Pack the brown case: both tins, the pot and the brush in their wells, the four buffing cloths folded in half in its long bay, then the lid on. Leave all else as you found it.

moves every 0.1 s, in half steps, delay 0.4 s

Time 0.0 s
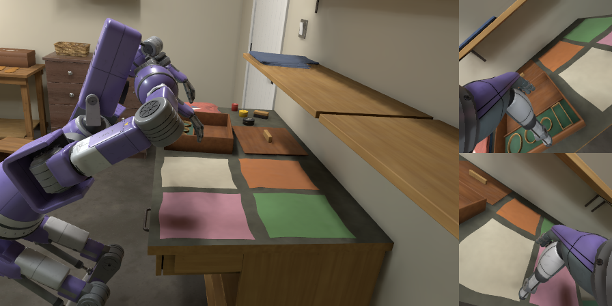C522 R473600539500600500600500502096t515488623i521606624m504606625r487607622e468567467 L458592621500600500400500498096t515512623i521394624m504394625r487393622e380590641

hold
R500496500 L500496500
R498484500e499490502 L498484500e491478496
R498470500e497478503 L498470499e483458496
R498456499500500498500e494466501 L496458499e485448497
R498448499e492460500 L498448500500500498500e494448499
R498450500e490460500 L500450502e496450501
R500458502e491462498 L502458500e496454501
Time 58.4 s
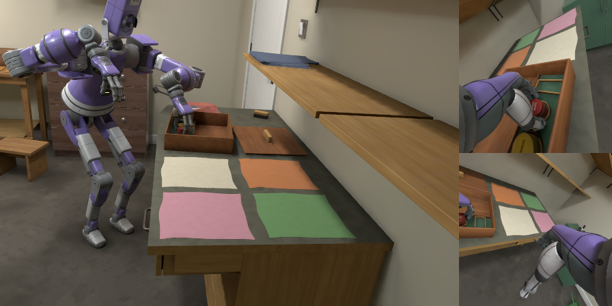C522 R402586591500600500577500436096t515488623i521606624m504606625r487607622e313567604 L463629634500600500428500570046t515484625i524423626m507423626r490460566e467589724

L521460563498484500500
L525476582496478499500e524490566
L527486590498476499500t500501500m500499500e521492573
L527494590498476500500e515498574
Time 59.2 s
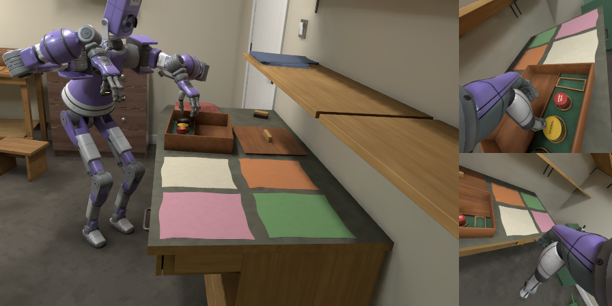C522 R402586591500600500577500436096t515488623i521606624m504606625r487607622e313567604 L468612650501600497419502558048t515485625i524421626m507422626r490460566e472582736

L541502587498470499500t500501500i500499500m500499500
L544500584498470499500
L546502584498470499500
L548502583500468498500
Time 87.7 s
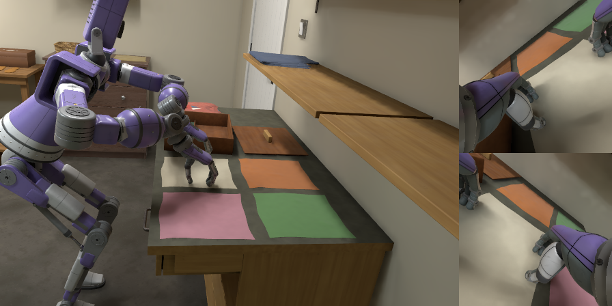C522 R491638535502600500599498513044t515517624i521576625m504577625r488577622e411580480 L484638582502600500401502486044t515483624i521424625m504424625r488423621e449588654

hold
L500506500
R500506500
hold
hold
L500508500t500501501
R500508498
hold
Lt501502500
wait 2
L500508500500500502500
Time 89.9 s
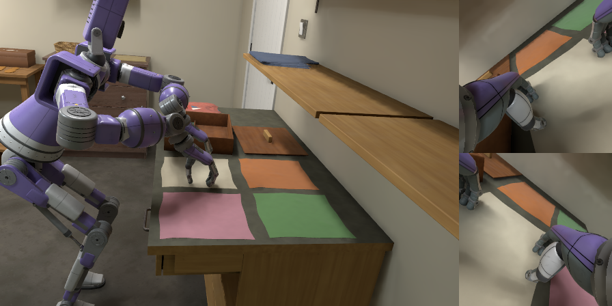C522 R491638535499600500599501514044t515518625i521576625m504577625r488577622e412580480 L484638582500600499401500486045t516484624i521424625m504424625r488423621e448588654

hold
Rm499501501 Lm500498501
Li501499500
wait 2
L500508500502500500500t499499500
Rt502500500 Lm499498501
Rm500502501
Rt501505499i500498500m500499500r500495500 Lt500495499i499502500m500501500r500504500
Rt501517497i500492499m500496499r500494500 Lt501482497i499510499m500505499r500506500
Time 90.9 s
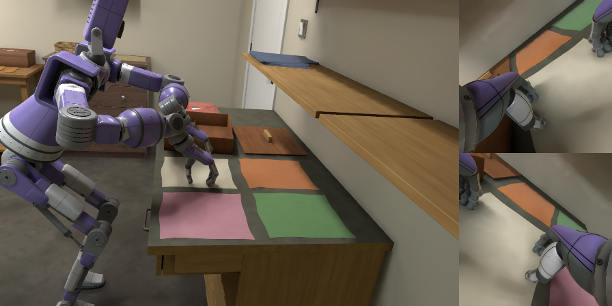C522 R491638535499600500599501514044t515517625i521576625m504576625r488577622e412580480 L484638582500600500401500486044t516483624i521424625m504424625r488423621e448588654

Rt502527493i500486497m500492498r500494500 Lt502470492i499516497m501508498
Rt502525493i500485497m500491498r500496500 Lt502472492i499518496m500510498r500504500
Rt499490502i500503501m500500501r500501500 Lt499511503i500497501m500499501r500499500
Rt498481505i500510503m500504503 L498504500i500490503
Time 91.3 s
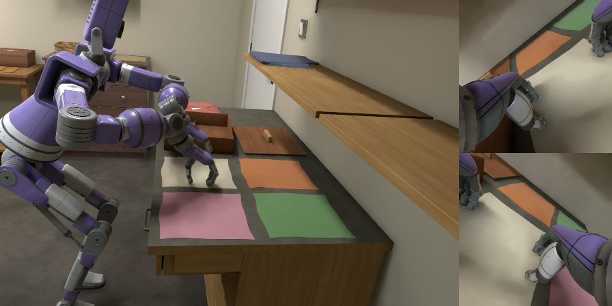C522 R491638535500600500599500514042t516519624i521575625m504576625r488575622e412580480 L484638582500600500401500486042t515481624i521424625m504424625r488425622e449588654

R500500500500500500500i500513503m500506503 L500500500500500500500m500494503
Ri500511502m500506502 Lt499511502i501491502m500495502
Rt500497501m500505502 Lt500509501i501493501
Lt500507500
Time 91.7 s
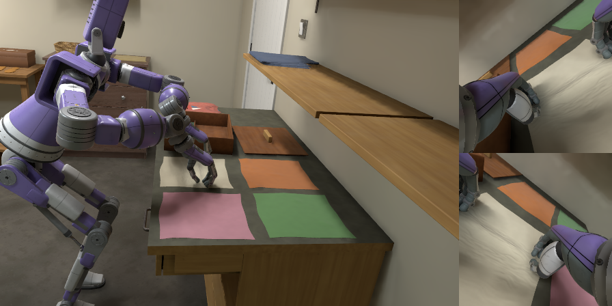C522 R491638535499600500599501514017t516535621i521565623m504568623r488571622e412580480 L484638582501600500401501486015t516464621i521436623m504432623r488429622e448588654

Lt500506500i500495500
Li500496500
Ri501501500m500504501
Ri501500500
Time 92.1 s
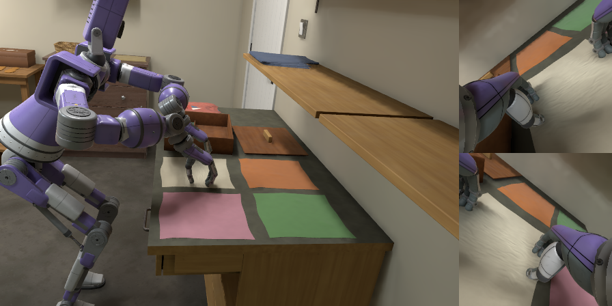C522 R491638535500600500599500514037t515521624i521575626m504572625r488573622e412580480 L484638582501600500401501486035t515478624i521428626m504427625r488427622e449588654

Rt500502500i500499500m500500501r500498500 Li500499500
Rt500504500i500497500m500499500r500496500 Lt500501501i500501500
Rt501517496i499490498m500495499r500495500 L502506500
R500508500t503530490i499482496m500491497 L500508500
Rt503529490i499483496m500490497r500497500 L500508500i500502500
Rt499487503i500503501m500502501r500502500 Lt501500500
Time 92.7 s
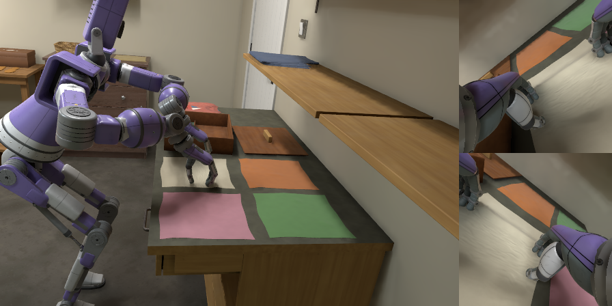C522 R491638535500600500599500514038t515521625i521576626m504573626r488573622e412580480 L484638582501600500401501486039t515480624i521425626m504427625r488427622e449588654

R500504498i501510503m500506503
R500500500i501512503m500508503 L500500500m500499500
Ri501510502m500507503 Lt501499500
Rt500493501i501508501m500507502
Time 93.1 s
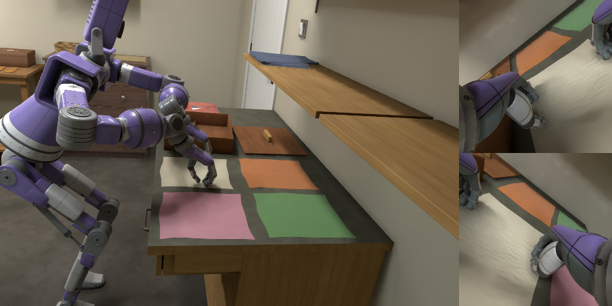C522 R491638535500600500599500514000t517547617i520560623m504564623r488568622e412580480 L484638582501600500401501486039t515480625i521426626m504427626r488427622e449588654

Rt500494501 Lt500499500m500501500
Ri500505501
R502506500
Ri500503501 Lm500501500
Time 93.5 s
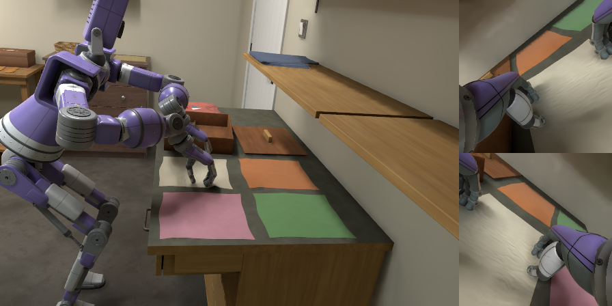C522 R491638535500600500599500514025t515527624i521567625m504568625r488570622e412580480 L484637582500600500401500486039t515480625i521427626m504426626r488427622e449588654

R500504498t500499500i500500501m500502501
R498502499m500501501 L502498500
R498500499t500501500i500499500 L500494500
R495496497t500502500 L498490500
R491492498 L496490501
R491488498i500499499m500499499 L496490499
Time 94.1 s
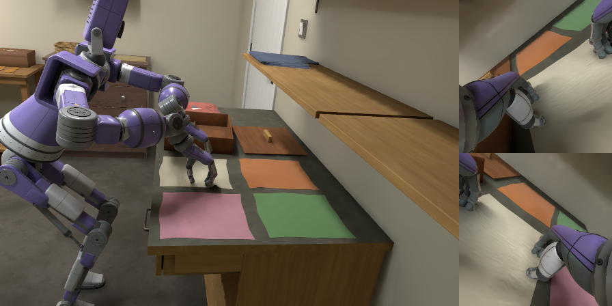C522 R491638535500600500599500514033t515523625i521571626m504570625r488570622e412580480 L484638582501600500401501486037t515480625i521427626m504427626r488427622e449588654

R494488499m500498499 L498490499
R496492501500500498500
R498496500 L498496500
hold
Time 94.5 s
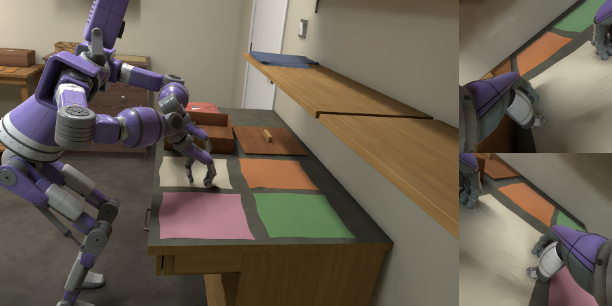C522 R490637535499600500599501514032t515524624i521570626m504571626r488570622e411579480 L484636582501600500401501486037t515479625i521427626m504427626r488427622e449587654

hold
hold
Lt500501500i500498500m500499500
Lt499513501i500484499m500491500r500496500
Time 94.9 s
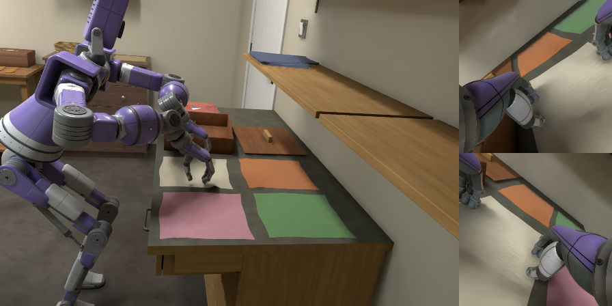C522 R489635535500600500599500514030t515524625i521569625m504570625r488570622e410579479 L484635582501600500401501486037t515479625i521427626m504427626r488427622e449587654

Lt498532498i500467495m500474498r500482500
Lt498545489i500457488m500457490r500466496
Lt501541484i500462485m500454484r500453486
Lt501528483i500474486r500463486
Lm500484490
Lm500494496r500489493
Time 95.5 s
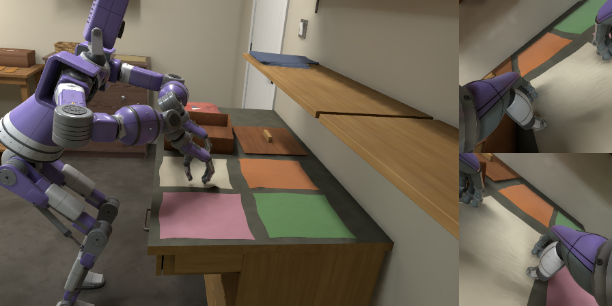C522 R489635535500600500599500514030t515524625i521569625m504570625r488570622e410579479 L484634582501600500401501486062t514492626i521412625m504417626r487422622e449587654

hold
Rt500499500i500503500 Li500499499
Rt500487501i500517500m500509500r500503500 Lr500499499
Rt498466499i500533497m500526499r499518500
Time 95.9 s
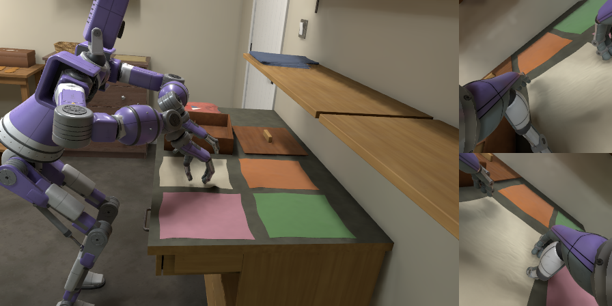C522 R489635535500600500599500514030t515524625i521569625m504570625r488570622e410579479 L484634582501600500401501486096t515535608i521372609m504372610r487375609e449587654

Rt499452490i500549487m500543492r499540494
Rt500453481i500543483m500547486r500549487
Rm500532487r501542483
Ri500512492m500517491
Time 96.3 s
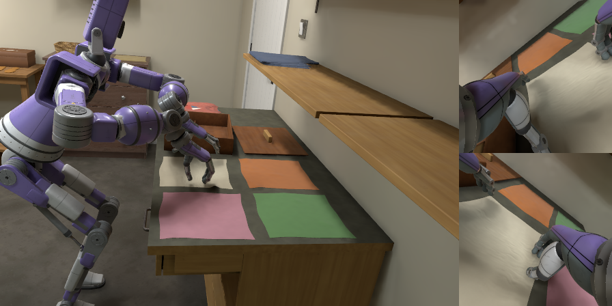C522 R489635535500600500599500514036t515522625i521574625m504571625r488571622e410579479 L484634582501600500401501486096t515536607i521370607m504370608r487369605e449587654

Rt502492493m500509494r500510493
hold
Rt501506506i500494505m500494505r500495505 L500500498t500495505i500505505m500505505r500505505
R500498498500502502500t500512510i500488510m500488510r500489510 L497502497499502502500t500489509i500511509m500511509r500511509
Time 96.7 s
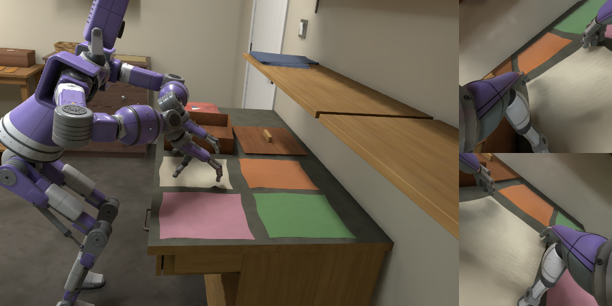C522 R489635535500600500599500514096t513472613i521626610m504622614r487621611e410579479 L484634582501600500401501486096t515536607i521370607m504370608r487369605e449587654

Rt500512509i500487510m500488509r500488510 L495504497t500488509i500513510m500513510r500513510
R500498500500500502500t500510506i500486509m500488508r500487509 L498502499500500500500t500490507i500513510m500513509r500513509
Ri500485508m500488507r500487508 Li500512508m500513508r500513508
Ri500487507m500488506r500487506 Lt500496502i500513507m500512506r500512507
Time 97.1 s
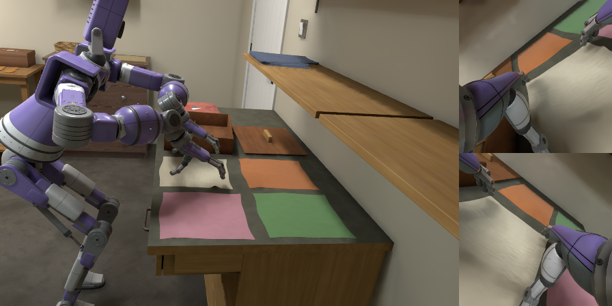C522 R489635535500600500599500514096t515465608i521629608m504629610r487630605e410579479 L483634582501600500401501486096t515535607i521371608m504370609r487370605e449587654

Rt500503502i500489505m500488504r500488504 Lt500497501i500515505m500513503r500512504
Rt500504502i500490502m500489501r500488501 Lt500496502i500513503m500512501r500512502
Rt500507504i500490500m500489500r500489500 Lt500493504m500510500r500512500
Rt500508504i500489500m500488500r500488500 Lt500492504i500506500m500512500r500512500
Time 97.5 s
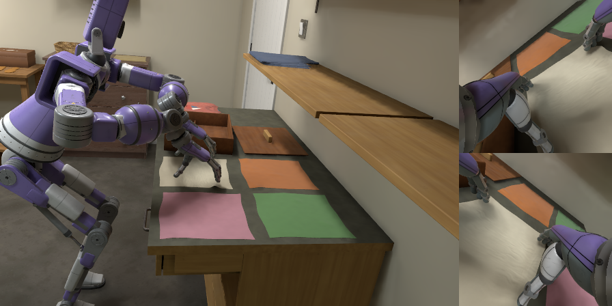C522 R488635535499600500599501513096t515478617i521611621m504613622r488614618e410578479 L483635582500600500401500487096t515522618i521386620m504386622r487386618e449587654

Rt500510504i500496500m500494500r500494500 Lt500490504i500505500m500506501r500504500
Rt500512502i500496500m500495500r500496500 Lt500489503i500505500m500506501r500505500
Rt500510501r500498500 Lt500491501i500505500
Rt500509500 Lt500490500m500502500
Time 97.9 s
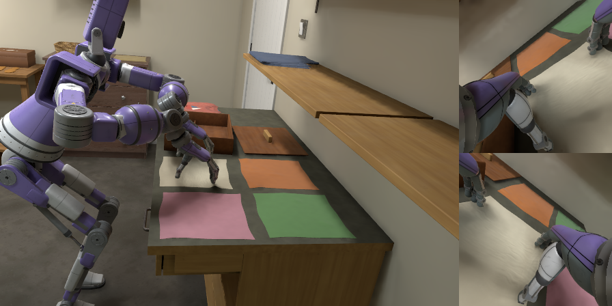C522 R488635535499600500599501513096t515483620i521596626m504598625r488598621e410578479 L483635582500600500401500487096t515517620i521403625m504402625r488402622e449587654

Lt500496501i500503501m500501500
Rt500506500 Lt501482501i500511500m500506499
Rt500507501i500496500m500498500 Lt500496500i499500500m500500499
Rt500502500i500499500m500500501 Lt500490500i500504500m500502500
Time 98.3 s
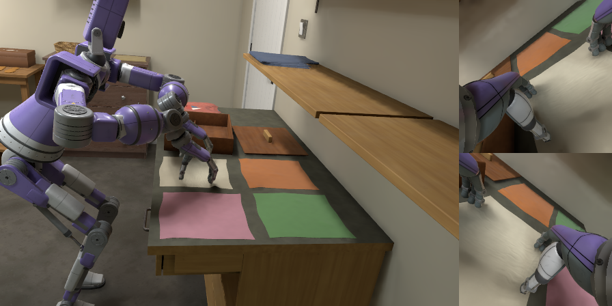C522 R488635535499600500599501513079t515496624i521590625m504590625r488591621e410578479 L483635582500600500401500487080t515505625i521409625m504410626r488409622e449587654

R500502500i500501500m500500501 L500502500t500505499i500494500m500497501
R500508500i500502500m500501500 L500508500
R500516500 L500516500m500498500
R500520500 L500520500
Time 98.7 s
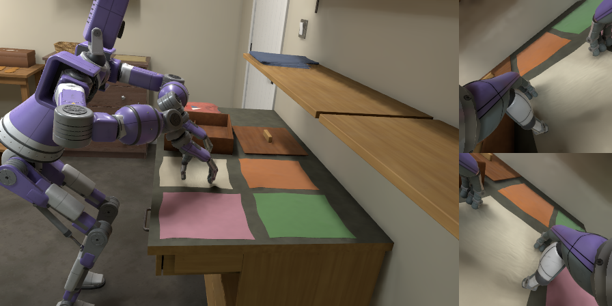C522 R488635535499600500599501513070t515504624i521589625m504589625r488590621e410578479 L483635582500600500401500487061t515491626i521417626m504414625r488410622e449587654

R500516500 L500516500
R500514500 L500512500
L498512500
hold
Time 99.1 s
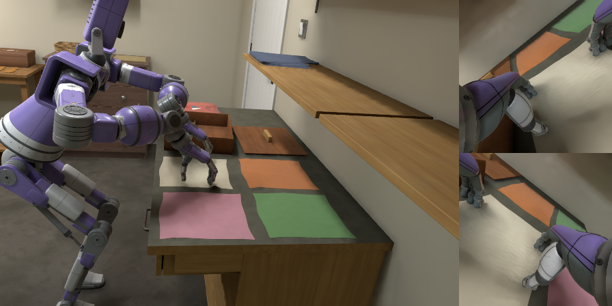C522 R488636535499600500599501513070t515504624i521589625m504589626r488590621e410579479 L483636582500600500401500487068t515495625i521412626m504411626r488410622e449588654

L500510500
hold
Rt499501500
Rm500501502
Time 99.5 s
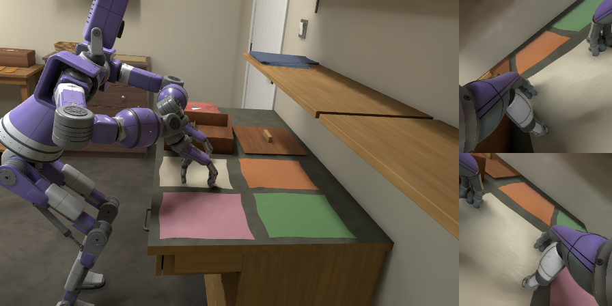C522 R489638535500600500599500513070t515504624i521589625m504589624r488590621e410579479 L483638582501600500401500487070t515495625i521411626m504411625r488410622e448589654

L500508500m500499501
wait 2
Rm500502501 Lt499500499
Lt499500500
hold
Rm500503501 Lm500499501
Rt501500500
Rm500503502 Lt500501500
hold
R498510500500500502500 L500510500
L500510500500500500500
R498510499500500502500m500504501
Lt501500500m500498501
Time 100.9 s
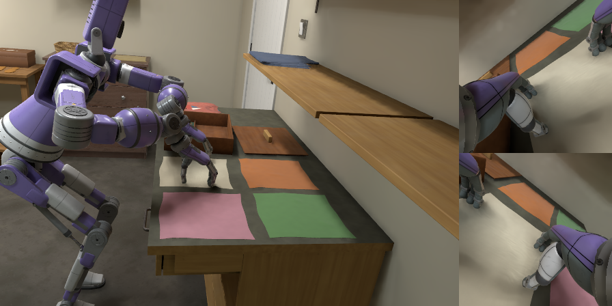C522 R489638535501600500599499513070t515504624i521589625m504589625r488590621e410579479 L483638581501600500401501487070t515496624i521411626m504411625r488410622e448589654

R500512500
Rt499499500m500503500
R500510500 Lm501498501
hold
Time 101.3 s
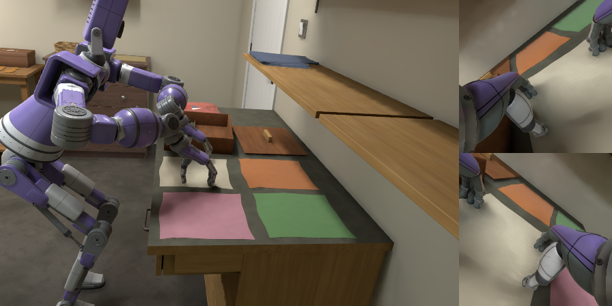C522 R488638535502600500599498513070t515505624i521589625m504589626r488590621e410579479 L483638581501600500401501487070t515496624i521411626m504411625r488410622e448589654

hold
Rm501504500
L500508500
Rt500504500i500498500m501500500r500495500 Lt500498500m500499500r500504500
R500510498t501512500i500494500m500496500r500494500 L500510500t501488500i500505500m500503500r500505500
Rt501521499i500489500m500493500 Lt501477499i500512500m500507499r500505500
Rt501523499i500489500m500491500r500497500 Lt502470497i500515499m500510499
Rt502526496i500487499m500489499r500495500 Lt503464492i500519497m500513498r500505500
R502510500t501515497m500490499r500492500 L502508501t502475494m500512499r500509500
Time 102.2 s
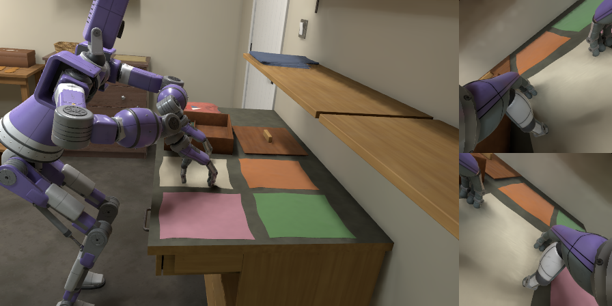C522 R489638535501600500599499513070t515505624i521589625m504591625r488589621e410579479 L483638582502600500401501486069t515496624i521411626m504411626r488411622e448589654

Rt500506499i500496500m500494500r500494500 Lt501491498i500509499m500507500
Rt499491502i500502500m500500501r500499500 Lt499512504i500496501m500499501r500502500
Rt499482503i500508501m500504501r500505500 Lt498526505i500486502m500492501r500495500
Rt499481502i500509501m500505501r500506500 Lt498528505i500485502m500491502r500493500
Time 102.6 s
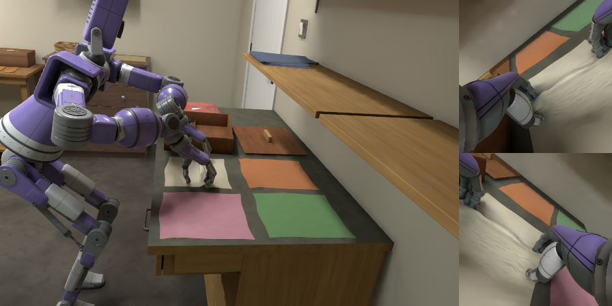C522 R488638535500600500599499513040t516524623i521576625m504583625r488583621e410579479 L483638581501600500401501487031t516469622i521425625m504420624r488417622e448589654

Rt499481502i500509501m500505501 Lt499520502i500485501m500491501
Rt499483501i500506500m500504501 Lt499516501i500490500m500494501
Rt500485500m500503500 Lt500515500i500497500
Rt500487499i500500499 Lt500513500i500501500
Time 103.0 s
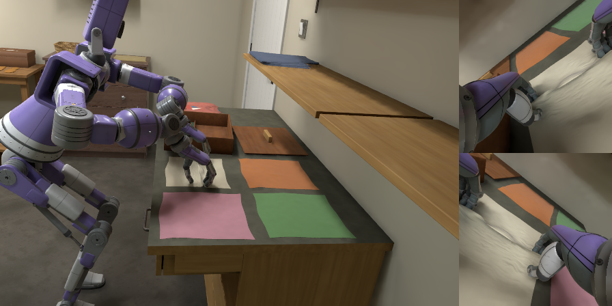C522 R489638535501600500599499513036t516526623i521576625m504579625r488579622e410579479 L483638581501600500401501487027t516469622i521429624m504425624r488422622e448590654

Lt500510500i500503500
Rt500498500r500499500
Rt501514500i500496500m500497500r500496500 L500510500t500494500i500502500m500501500r500504500
Rt502527498i500489500m500494500 Lt501483499i500506500m500503500
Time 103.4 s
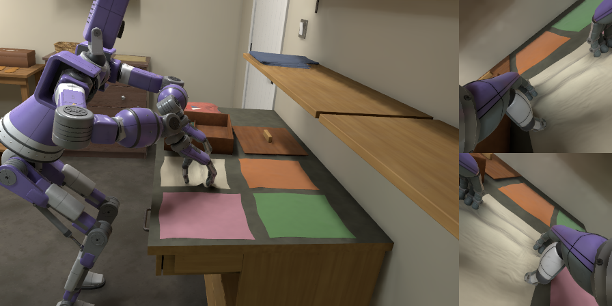C522 R489638535501600500599499513058t515511624i521585626m504583625r488583622e410579479 L483638581501600499401501487057t515487624i521414625m504416625r488417622e448589654

Rt503537494i500484499m500490499 Lt502472497i500511499m500506499
Rt502528495m500491499r500496500 Lt502470496i500513499m500508499r500502500
Rt501512497i500493499m500495499r500497500 Lt502477496i500511499m500510499r500505500
Rt499491502i500502500m500501500r499500500 Lt501492499m500508500r500508500
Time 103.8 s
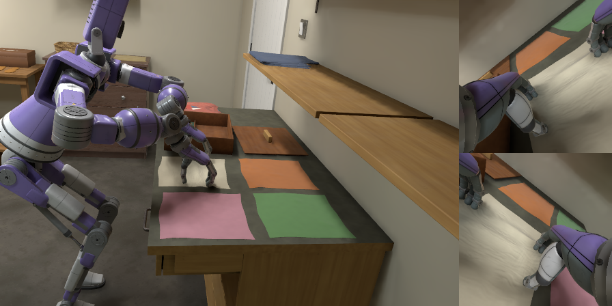C522 R489638535501600500599499513063t515506624i521583625m504583625r488583622e410579479 L483638581501600500401501487063t515494624i521417625m504416625r488417622e448589654

Rt498478505i500508501m500506501r500503500 L496508501t499522503i500491501m500495501r500497500
R500500500500500500500t498475504i500510501m500507501r500504500 L500500500500500500500i500487501
Ri500511501m500506501 Li500485501m500491501
Rt499487501i500506500m500503501 Lt499511501i500492500m500496501
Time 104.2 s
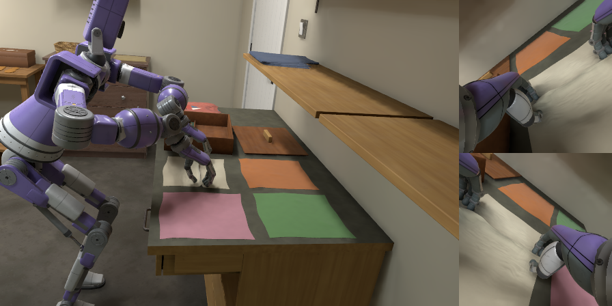C522 R489638535501600500599499513017t517539619i521570624m504573624r488577622e410579479 L483638581501600499401501486024t516465621i521428624m504424624r488422622e448590654

Rt500491501i500501500 Lt499508501i500501500m500499500
Rt500492501 Lm500501500
Lt500505500
Li500502500
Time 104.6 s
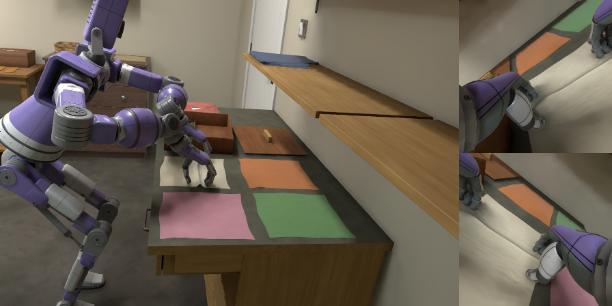C522 R489638535501600501599498513047t515518624i521580625m504580625r488580622e410579479 L483638581502600499401502487049t515483624i521418625m504419625r488420622e448589654

Li500501500
R500502498t501506500i500496500m500498500r500495500 L500500500
R500494498t501515498i500492499m500496499 L500494498502500500500t501501500
R498488499500500498500t501516498m500496499 L498488499t501504500i500496500m500496500r500496500
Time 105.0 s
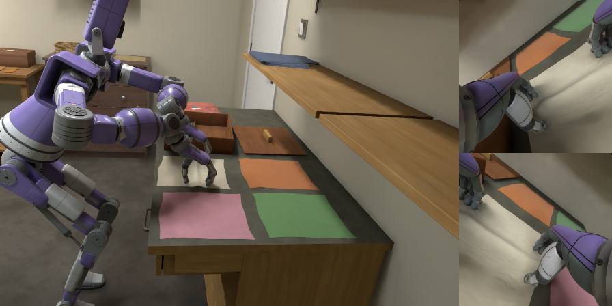C522 R489638535501600500599499513056t515510625i521581625m504581625r488581622e410579479 L483638581502600499401501486055t515489624i521419625m504419625r488419622e448589654

R494488501t500506499i500499500m500500499r500502500 L494486499t500501500
R492492500t499493501i500506501m500504501r500505500 L490492500t500502500i500495500m500495500r500495500
R487498499t499483501i500513501m500510501r500511500 L486498501t500502500i500496500m500496500r500496500
R487502497t500492501i500505501m500502501r500503500 L485502499t500503500i500496500m500496500r500496500
R491506498t500491500i500506500m500504500r500505500 L492504500t500503500i500497500m500496500r500496500
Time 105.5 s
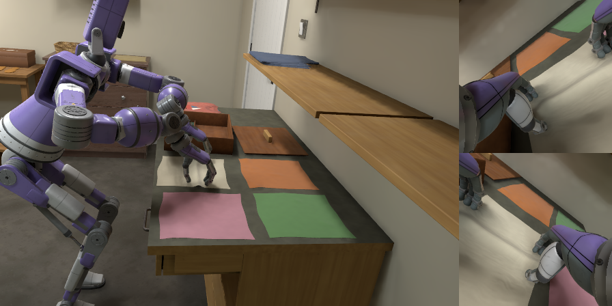C522 R489636535501600500599499513039t516522623i521574624m504578625r488576622e410579479 L483637581502600500401502487057t515491624i521419625m504419625r488418622e448589653

R498506499t500493500i500506500m500505500r500505500 L498506499i500498500
R500506500r500506500 L500506500m500499500
hold
hold
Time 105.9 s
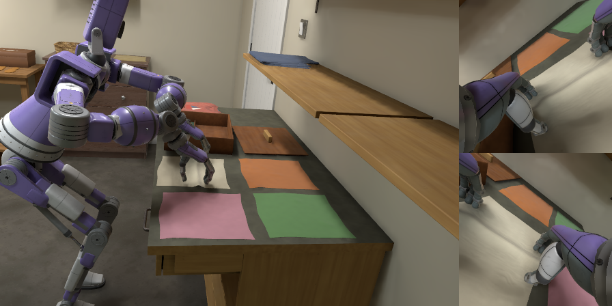C522 R486636534502600500599498513058t515511624i521584626m504584626r488584622e408578478 L481636581502600500401502486065t515494624i521413626m504413625r488413622e448589654

hold
hold
R500506500 L500506500
R500514500 L500514500
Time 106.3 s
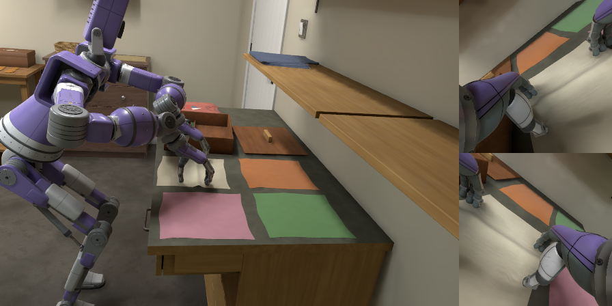C522 R486637534502600500599498513069t515505624i521589626m504589626r488589622e407578478 L480636581502600500401502487069t515495624i521411626m504411625r488410622e448589654

R500516500 L500518500
R500516500 L500516500
L500516500
R500512498 L500514500
Rt502501501 L500510500
R500510498
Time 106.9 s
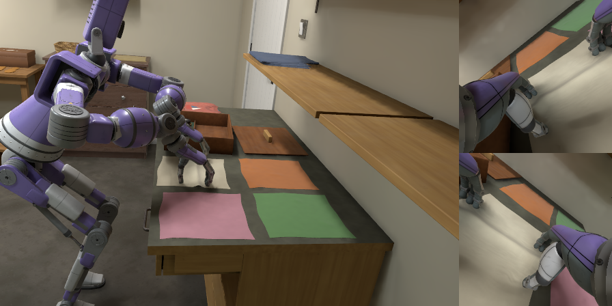C522 R486638534502600500599498513071t514504624i521589626m504589626r488590622e408579478 L480638581502600500401502486070t515496624i521411626m504411625r488410622e448590654

hold
R500508498t502501500 Lt501499501
Rt501503500i500499500m500499500r500497500 L500508500
Rt501510500i500495500m500497500r500495500 Lm500499501
Rt501517500i500491500m500494500
